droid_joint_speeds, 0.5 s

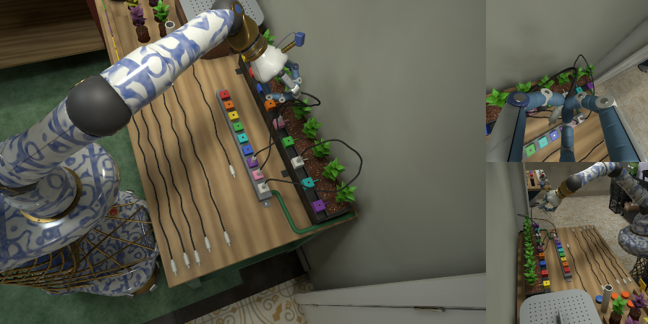R joints 23 45 60 75 91 -74 5, 726 -27 313, 58 -51 -64, -71 -70 -9, 1, tips 0 -13 133, 2 3 133, -8 6 132. Torso joints 505. Base. Camera 379 -404 929, 23 36 -90, 93 -35 9

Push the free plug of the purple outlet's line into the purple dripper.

[0.51, 0.05, -0.04, 0.09, -0.22, 0.56, -0.40, 1.00, 0.000, 0.000, 0.000, -0.002, -0.002, -0.002, 0.003, -0.002, -0.003, -0.002, 0.000, 0.000, 0.000]
